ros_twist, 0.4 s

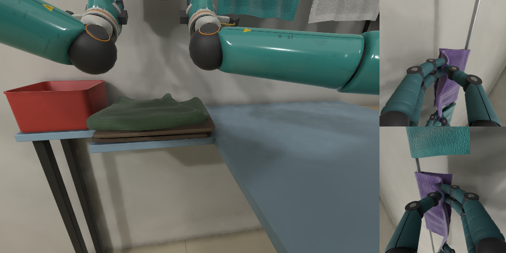R 716 -106 1107, 85 -4 52, 52 -1 -85, 0, tips 0 -6 146, 12 4 147, -12 5 148. L 712 90 1103, 85 -1 52, -52 2 85, 0, tips 0 8 146, 12 -4 147, -12 -2 146. Base. Head -8 23. Camera 192 -14 979, 91 -14 -39, -15 -99 0

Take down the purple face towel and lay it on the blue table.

right_twist: {linear: {x: -0.074, y: 0.001, z: 0.036}, angular: {x: 0.00, y: 0.42, z: 0.00}}
right_gripper: {position: 0.000}
right_thumb: {thumb_x: 0.000, thumb_y: -0.001, thumb_z: 0.002}
right_index: {index_x: 0.000, index_y: 0.000, index_z: 0.000}
right_middle: {middle_x: 0.000, middle_y: 0.000, middle_z: 0.000}
left_twist: {linear: {x: -0.075, y: -0.001, z: 0.040}, angular: {x: 0.00, y: 0.42, z: 0.00}}
left_gripper: {position: 0.000}
left_thumb: {thumb_x: 0.000, thumb_y: 0.000, thumb_z: 0.000}
left_index: {index_x: 0.000, index_y: 0.000, index_z: 0.000}
left_middle: {middle_x: 0.000, middle_y: 0.000, middle_z: 0.000}
cmd_vel: {linear: {x: 0.000, y: 0.000}, angular: {z: 0.000}}
head: {pan: 0.00, tilt: 0.00}
